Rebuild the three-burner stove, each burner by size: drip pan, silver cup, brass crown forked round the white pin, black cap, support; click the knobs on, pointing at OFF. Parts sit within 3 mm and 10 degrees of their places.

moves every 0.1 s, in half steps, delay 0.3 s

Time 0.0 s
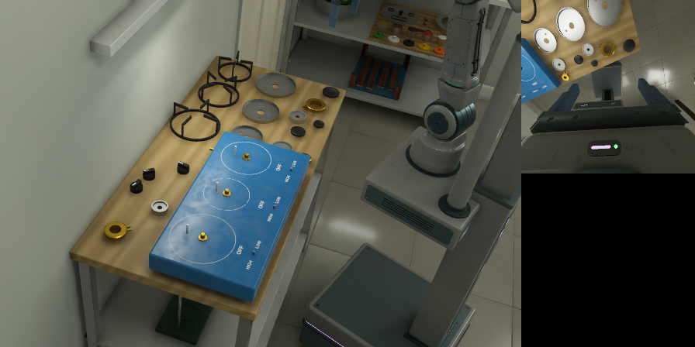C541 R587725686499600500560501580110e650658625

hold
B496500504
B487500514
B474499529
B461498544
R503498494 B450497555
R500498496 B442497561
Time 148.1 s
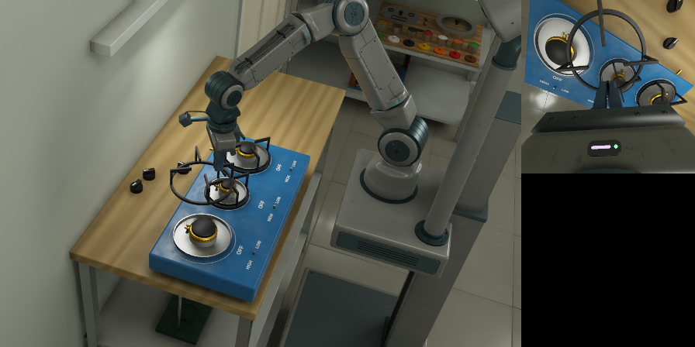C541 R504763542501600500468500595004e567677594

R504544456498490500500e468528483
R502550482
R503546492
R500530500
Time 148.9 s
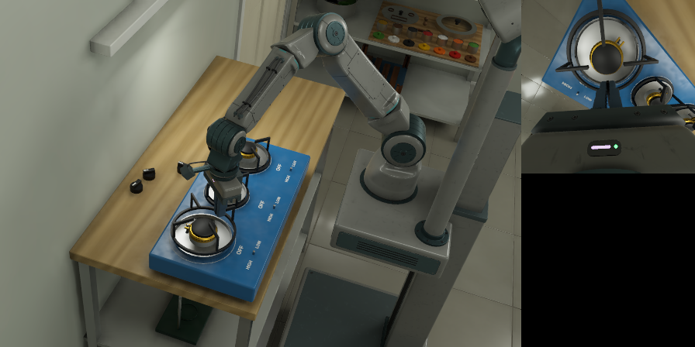C541 R506777522501600500454501589004e557684585

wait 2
R500500500
R500504500500500502500
R500508500
R500510500
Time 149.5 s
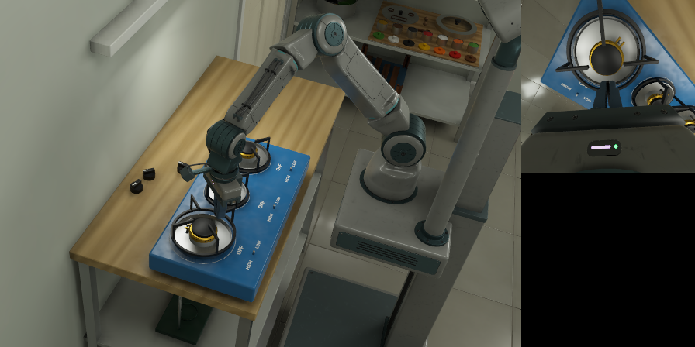C541 R507777522501600500454501589004e557685585

R500510502
R500508502
R500508500
R500508500
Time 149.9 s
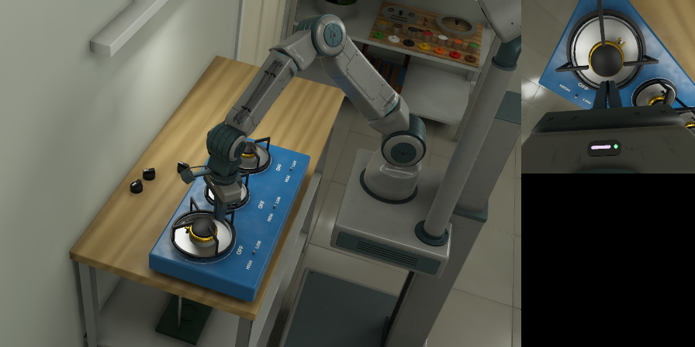C541 R506780522500600500454500589004e556685585

R500508500
R500508500
hold
hold
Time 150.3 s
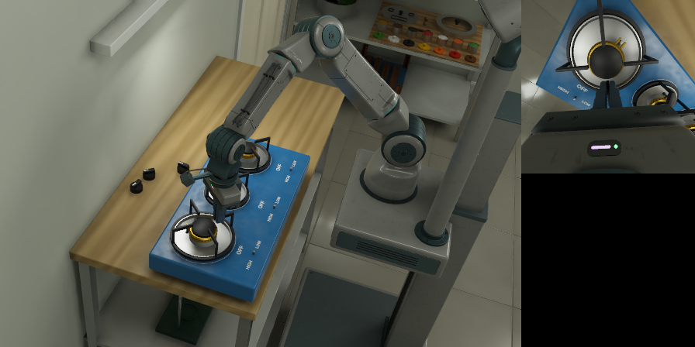C541 R506781522500600500454500589004e556686585

hold
R500500500500500500514
hold
hold
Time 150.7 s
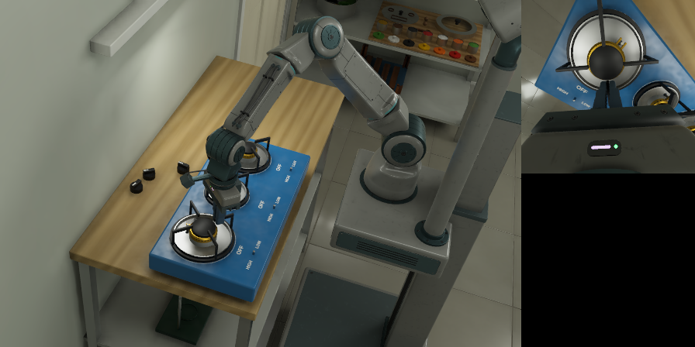C541 R506782522500600500454500589004e555686585

hold
R502494502
R500486502
R495474506500498500500
R485466515500496502500
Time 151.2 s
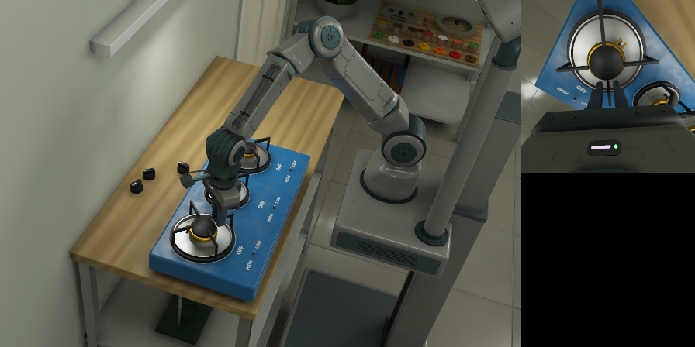C541 R506782522500600500454500589018e555686585

R467470531500492504500
R447484549498486504500e491512535
R427498567495482506500e481524548
R414502582495478508500e481530554
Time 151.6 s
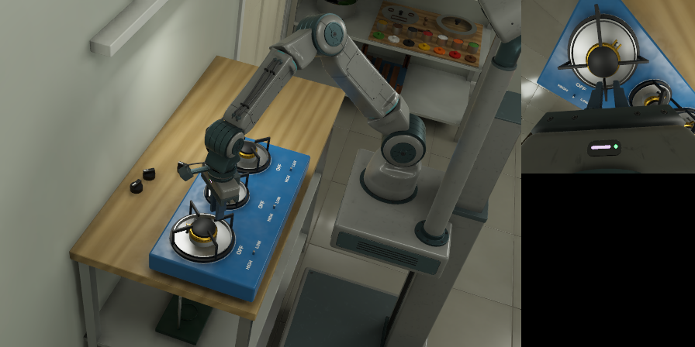C541 R504777524499600500452500588018e557685586

R407500587495476510500e479536552
R405500589495474508500
R401506589493474507500
R403516589493476507500
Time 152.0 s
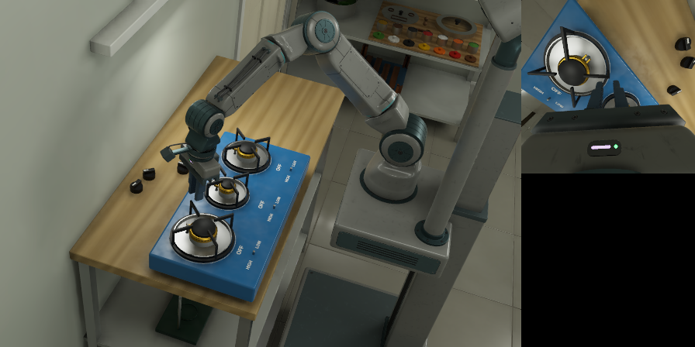C541 R489776538495600496440500580018e554688594

R405532589493476509500
R407548587493476509500e460582538
R414562578493478507500e459592530
R427570565493482505500
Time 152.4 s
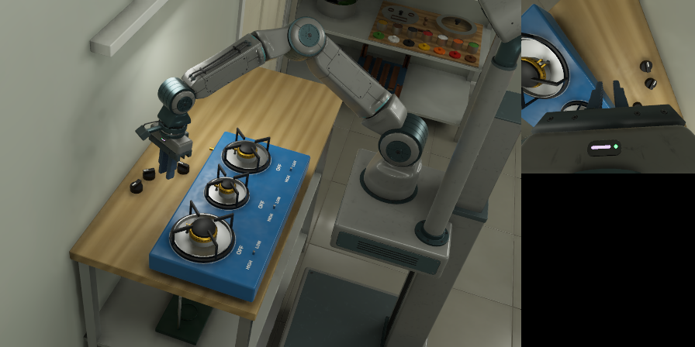C541 R466779558491599489425500567018e546702606

R449568545496486504500
R469556527498492504500
R485538513500496502500
R496520504
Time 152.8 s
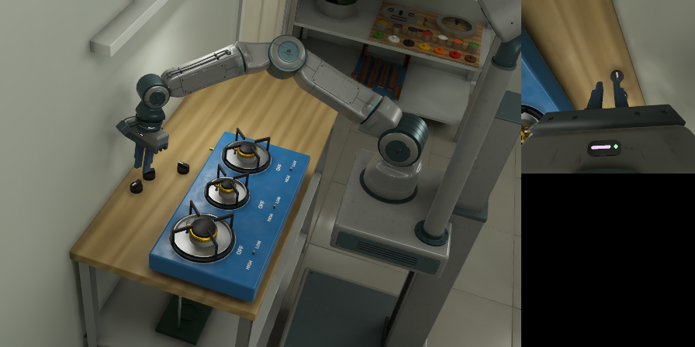C541 R450792572490598483417501556018e539720610

R500510500
R500506500500500500500
hold
R500500500
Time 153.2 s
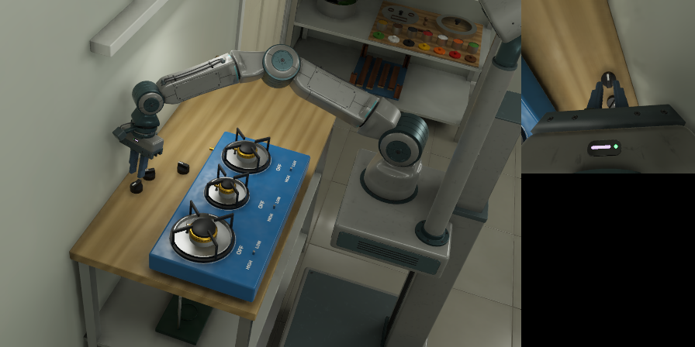C541 R449798574489598483416500554018e537724610

hold
R500502498498500500506
R500504500494498503500
R500512500489496505500
R500522500487496509500
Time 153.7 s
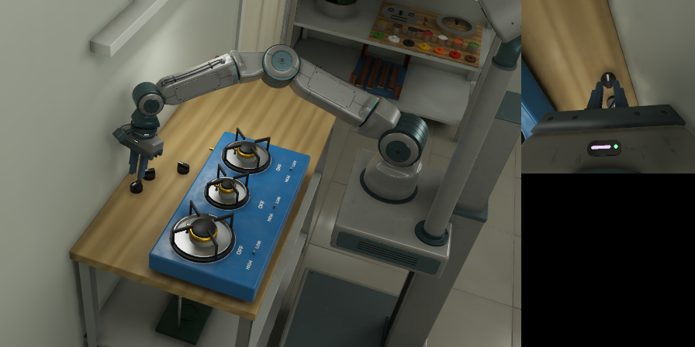C541 R449798574488598483416500554019e538724611

R500530498487496507500
R500532500
R500526500
R500518498
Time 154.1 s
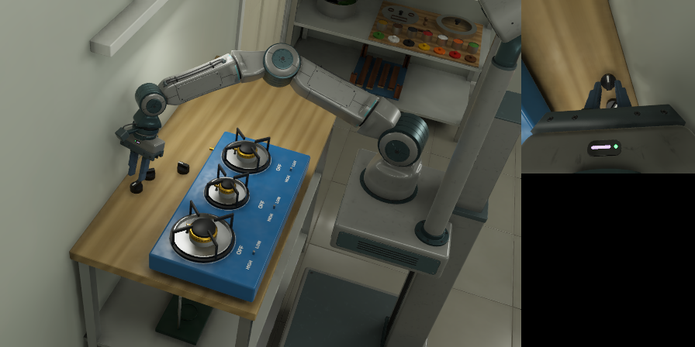C541 R448801574485596475415500552024e539726616

hold
hold
R500500502
hold
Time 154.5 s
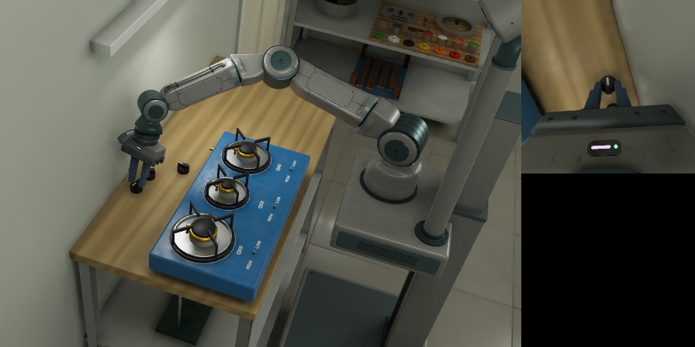C541 R448806573484595473414500552024e538729616

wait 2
R500500500500500502476
hold
R500500500500500500500
R500500500
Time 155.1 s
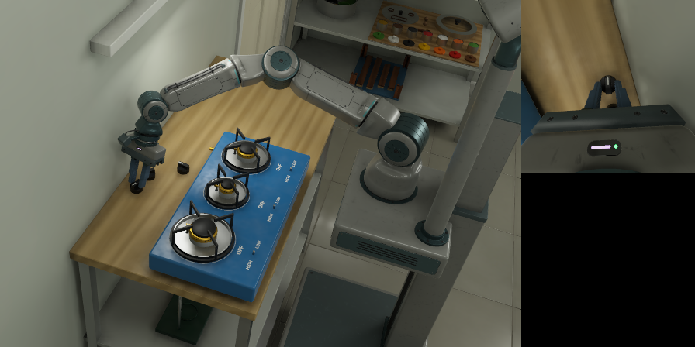C541 R448806574484595473414500552011e538729617

hold
hold
R502492500
R504478498500502500500
R517450496500506500500
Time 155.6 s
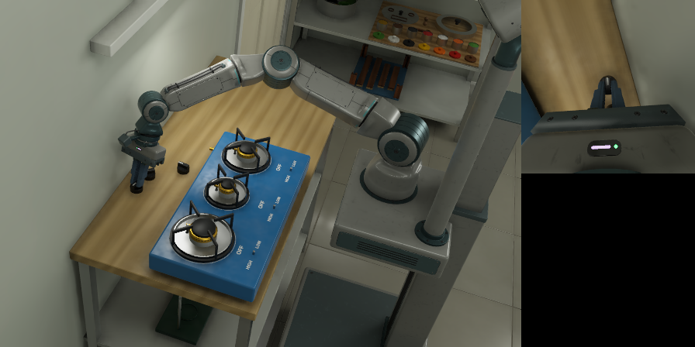C541 R448806574484595473414500552011e538729617

R533424491500514500500e531436517
R562406482500526500500
R587402474500536500500
R612400467500544500500
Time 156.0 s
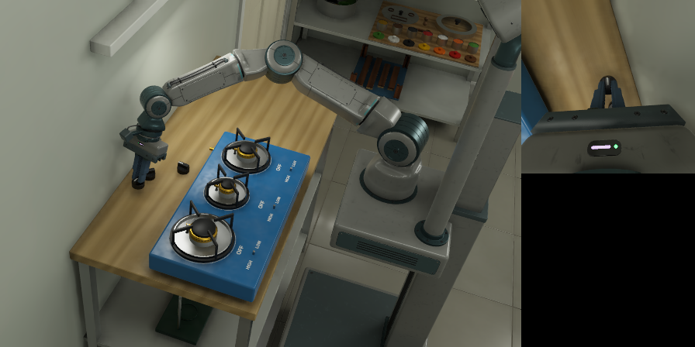C541 R452797573483595474417500556011e542721618

R626404464498550498500
R632412463498552498500e615358457
R632428463500554498500e616374439
R632454461500554498500e614392423
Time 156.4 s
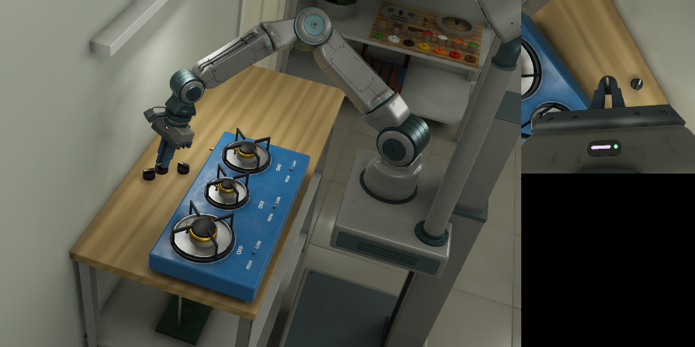C541 R473777567475595481438500578011e560692618

R632480461500554498500e611410410
R630494462500554500500e608426404
R630502462500554500500
R632516463498552500500
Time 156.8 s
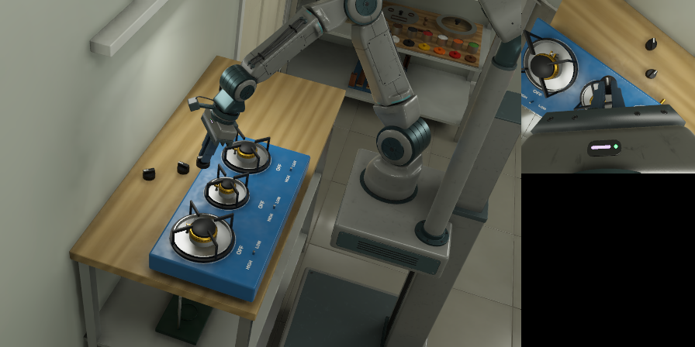C541 R497767560470595490467500594011e579673608

R628532464498552498500
R614550469500546498500
R593560475500538498500
R562562484500526500500
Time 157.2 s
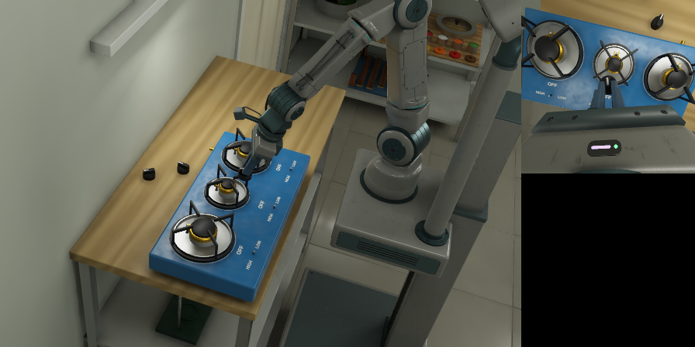C541 R524769553468595502505500600011e601660587

R535552489498516500500
R515536495
R504518498
R500506500
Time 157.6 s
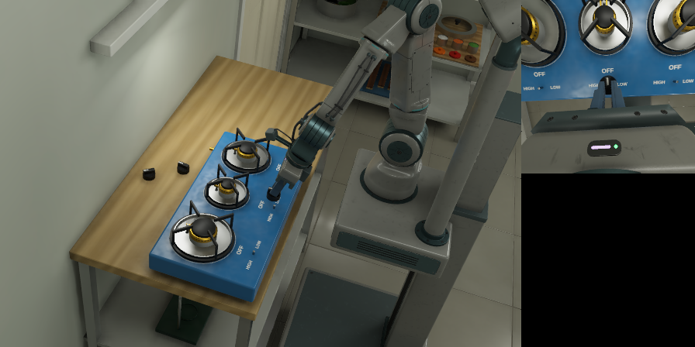C541 R542782549470595510529499596011e602659580

hold
R500500500
hold
hold
